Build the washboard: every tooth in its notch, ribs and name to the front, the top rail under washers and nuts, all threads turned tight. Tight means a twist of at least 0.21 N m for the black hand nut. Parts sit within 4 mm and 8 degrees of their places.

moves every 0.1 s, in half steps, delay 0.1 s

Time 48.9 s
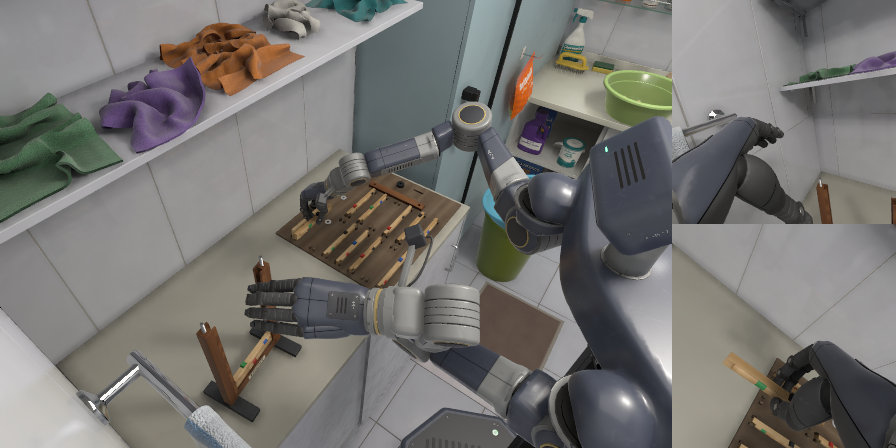C545 R486716475498600497417500556010t516532624i524557625m507557625r490542556l478541551e584643478 L484633346446571544583552519096t515512623i521394624m504394625r487393622l472396602e540679360

R483422430498494501500e476508494
R480420428498494501500e469508490
R480420428499496503500e463500486
R480422428499496503500e457498482
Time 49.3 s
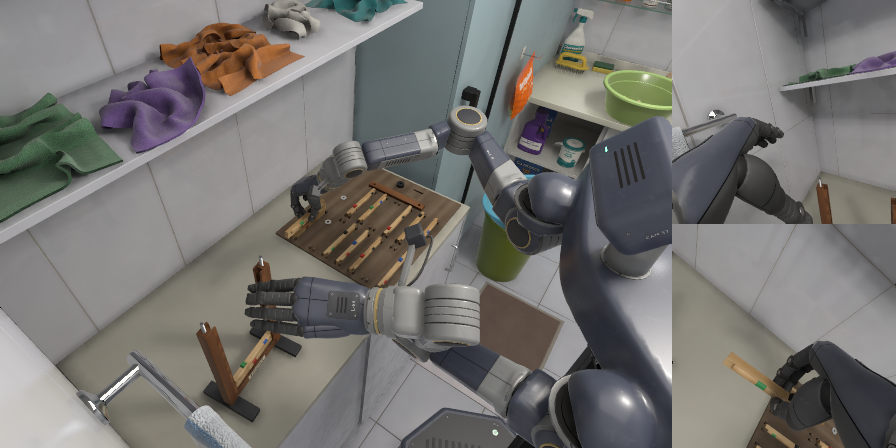C545 R481696457497600495415500552010t516532624i524557625m507557625r490542556l478541551e580645477 L484633346446571544583552519096t515512623i521394624m504394625r487393622l472396602e540679360

R481422426498496501500e452506479
R481422426496496501500e445502473
R479426425496496501500e447480466
R473434420498496501500e444472459
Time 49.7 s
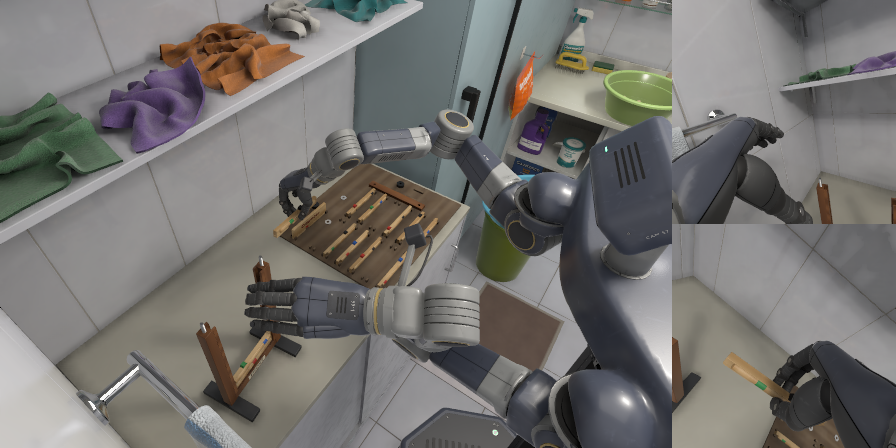C545 R477679442496600493413500550010t516532624i524557625m507557625r490542556l478541551e570645473 L484633346446571544583552519096t515512623i521394624m504394625r487393622l472396602e540679360

R468442414e432488448
R463456409500498500500
R459472406
R455484406
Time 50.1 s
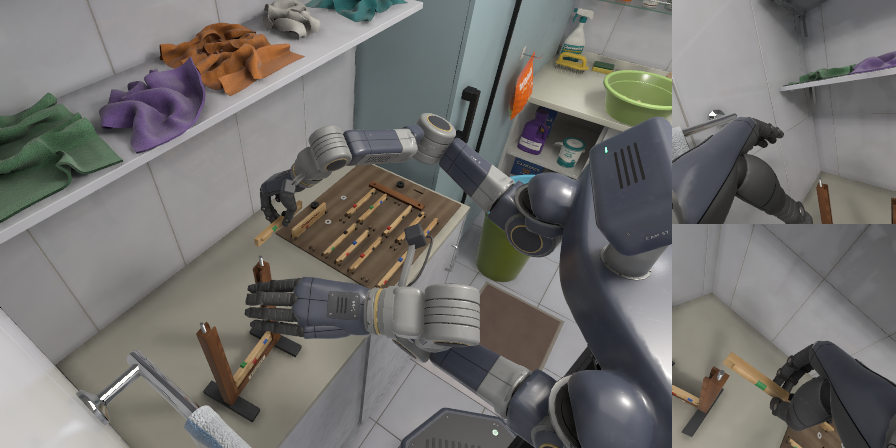C545 R469668423497600492412501548010t516532624i524557625m507557625r490542556l478541551e556641462 L484633346446571544583552519096t515512623i521394624m504394625r487393622l472396602e540679360

R452494405e439492420
R452498405e446492416
R450498405e453496411
R454502408e457498407
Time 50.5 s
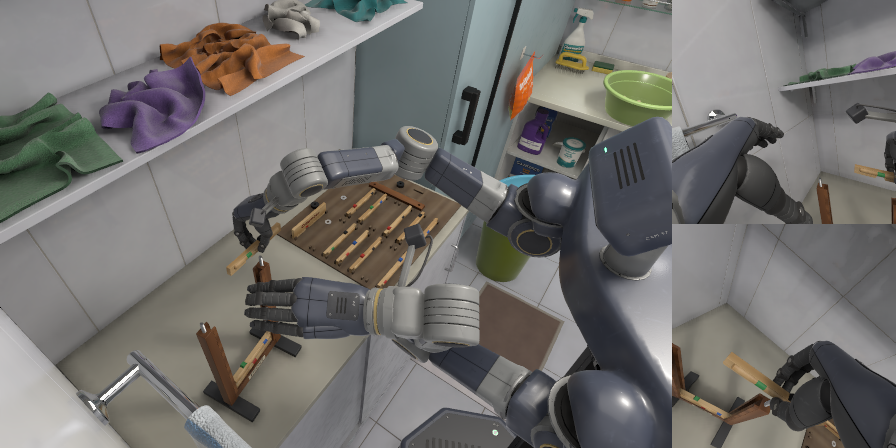C545 R459667405497600493412501548010t516532624i524557625m507557625r490542556l478541551e543638445 L484633346446571544583552519096t515512623i521394624m504394625r487393622l472396602e540679360

R458508415
R470518441
R483528466
R496520489499500503500
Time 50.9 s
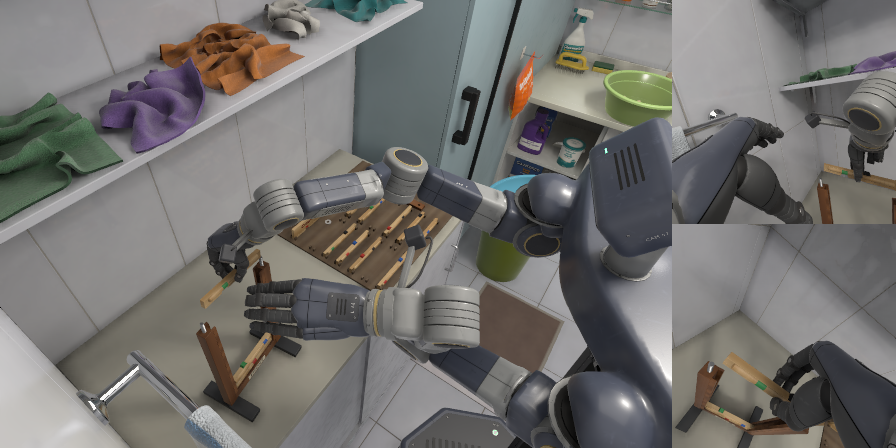C545 R449670386497600493412501548010t516532624i524557625m507557625r490542556l478541551e535639426 L484633345446571544583552519096t515512623i521394624m504394625r487393622l472396602e540679360

hold
R504498501
hold
R502500499
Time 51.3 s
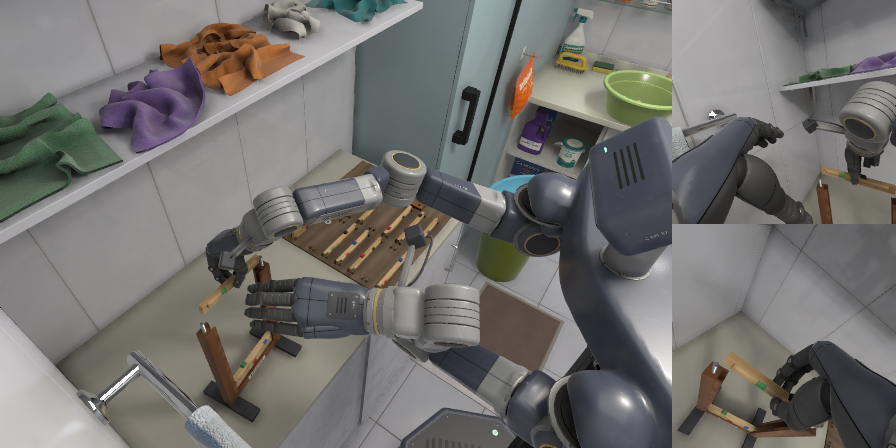C545 R449672386496600492412500548010t516532624i524557625m507557625r490542556l478541551e535640425 L484633346446571544583552519096t515512623i521394624m504394625r487393622l472396602e540679360

R500512500506498498500
R501526502509496497500
R503530501
R504528499503500501500
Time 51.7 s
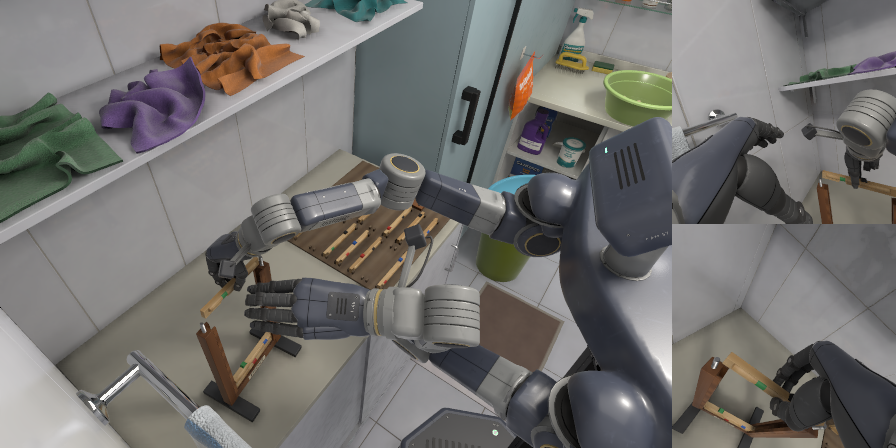C545 R448676386498600496411500546010t516532624i524557625m507557625r490542556l478541551e534642424 L484633345446571544583552519096t515512623i521394624m504394625r487393622l472396602e540679360

R504522499
R503516501
R503510503
R505506502
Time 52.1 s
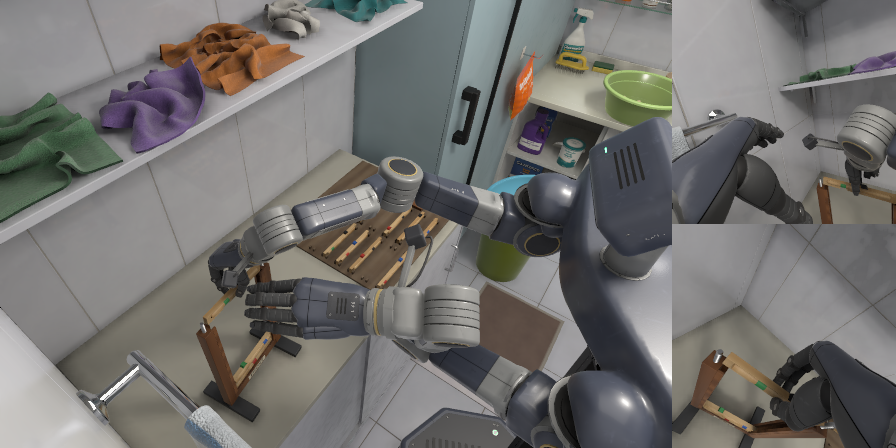C545 R449681386497600497412499547010t516532624i524557625m507557625r490542556l478541551e534644426 L484633345446571544583552519096t515512623i521394624m504394625r487393622l472396602e540679360

R504502501
hold
hold
R502502499502500499500
R501506497505500496500
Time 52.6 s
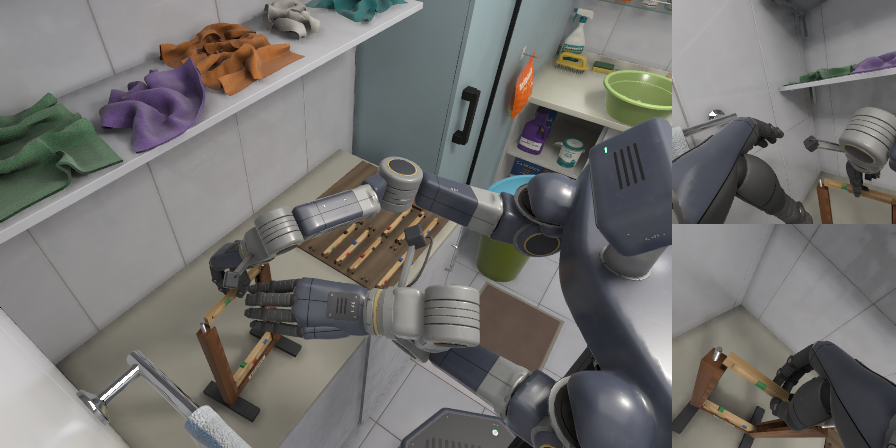C545 R449682386497600497412499547010t516532624i524557625m507557625r490542556l478541551e534645426 L484633345446571544583552519096t515512623i521394624m504394625r487393622l472396602e540679360

R503510497507500495500
R503512497508500497500e496496482
R501518496508500497500
R501528497508500497500
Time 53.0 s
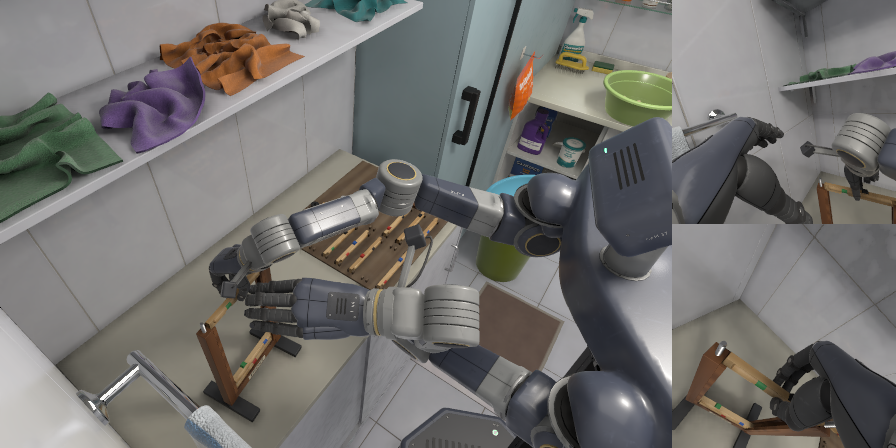C545 R449685386500600502412499547010t516532624i524557625m507557625r490542556l478541551e533645424 L484633345446571544583552519096t515512623i521394624m504394625r487393622l472396602e540679360

R502552499
R502572499
R502588499
R502598499e499546504
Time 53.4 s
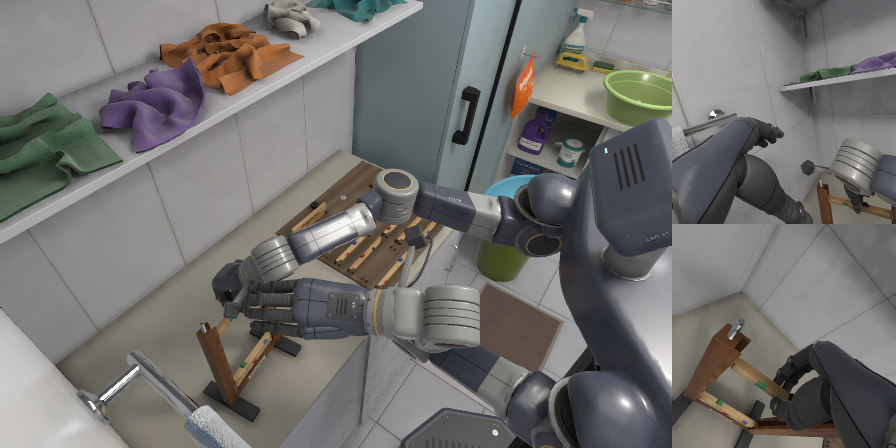C545 R449695386501600505412499547010t516532624i524557625m507557625r490542556l478541551e532650423 L484633345446571544583552519096t515512623i521394624m504394625r487393622l472396602e540679360

R504602499e501544502
R504602499
R502602499
R503598501t502511497i499495499r500501499
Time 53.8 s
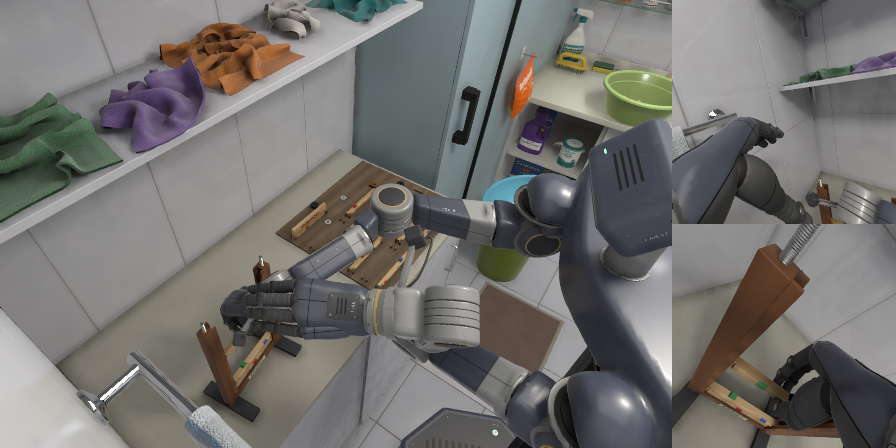C545 R448721386501600505412499547010t516532624i524557625m507557625r490542556l478541551e532661423 L484633345446571544583552519096t515512623i521394624m504394625r487393622l472396602e540679360

R502592499e505546483
R502582499e503538478
R504560499
R504538499
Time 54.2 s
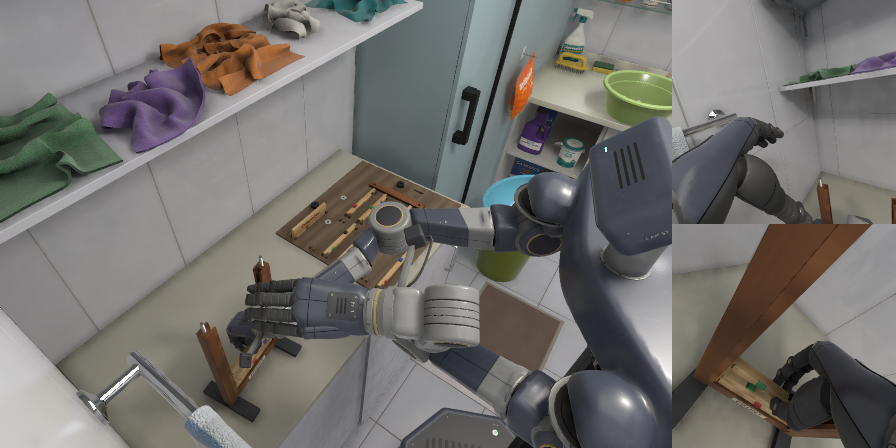C545 R449741386501600505412499547010t516532624i524557626m507557625r490543556l478541551e533671420 L484633345446571544583552519096t515512623i521394624m504394625r487393622l472396602e540679360

R503516501
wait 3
R502500499t501508498i499496499m499496499
R502498499t500503500i500499500m500499500
Rt500499500i500501500m500501500
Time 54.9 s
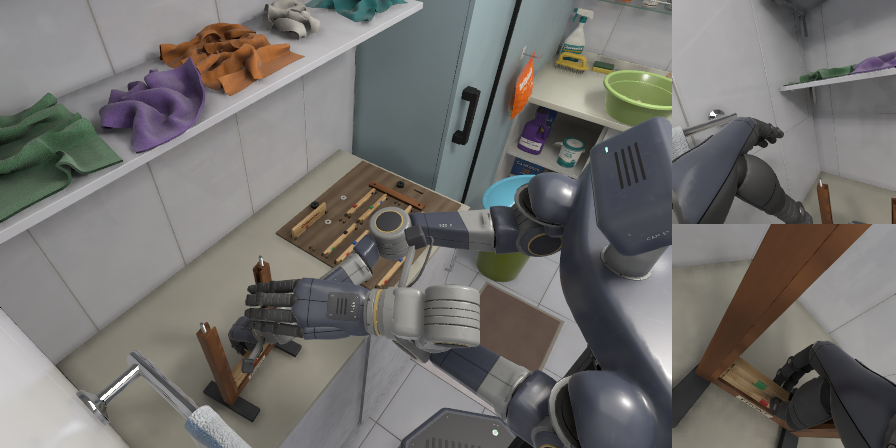C545 R448744386501600505411499547010t516531624i524557626m506556625r490543556l478541551e533674418 L484633345446571544583552519096t515512623i521394624m504394625r487393622l472396602e540679360

R504494501t500498500i500502500m500502500
R504474501t500497500i500504500m500503500
R506454500t500496500i500505500m500504500
R523456492t500489500i500514500m500515500r500500503l500500503
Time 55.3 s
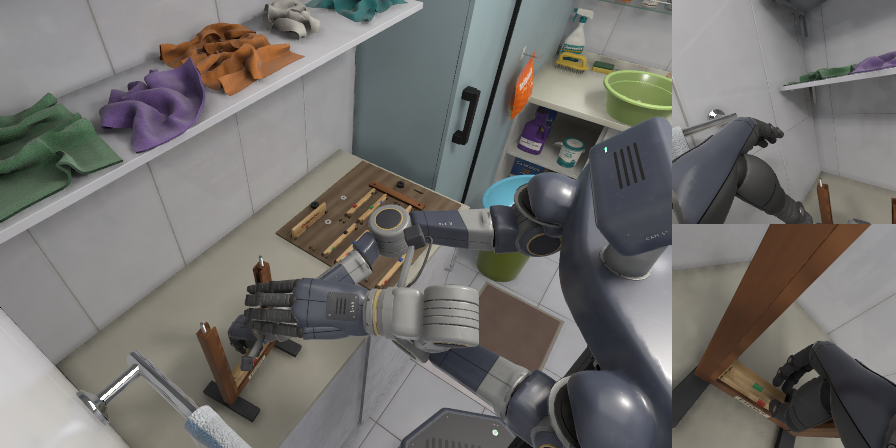C545 R449740386501600505412499547016t516528624i524560626m506559626r490543556l478541551e533673419 L484633345446571544583552519096t515512623i521394624m504394625r487393622l472396602e540679360

R543472482t500492500r500499503l500499503e503482525
R566486478t499495500r500498507l501498506e505490532
R582494481r500499504e507494536
R580500505r500499503l500500503e513498548
